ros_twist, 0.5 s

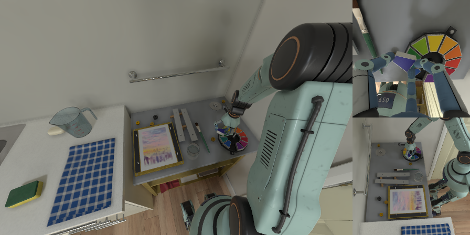R 363 -193 77, -2 1 -100, -54 -84 0, 35, tips 0 -48 147, 11 8 147, -12 8 147. Base. Camera 46 191 700, 61 -16 -78, -25 -97 0

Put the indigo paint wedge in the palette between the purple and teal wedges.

twist: {linear: {x: -0.124, y: -0.025, z: -0.003}, angular: {x: -0.04, y: 0.04, z: -1.85}}
gripper: {position: 0.020}
thumb: {thumb_x: 0.000, thumb_y: 0.000, thumb_z: 0.000}
index: {index_x: 0.000, index_y: 0.000, index_z: 0.000}
middle: {middle_x: 0.000, middle_y: 0.000, middle_z: 0.000}
cmd_vel: {linear: {x: 0.000, y: 0.000}, angular: {z: 0.000}}
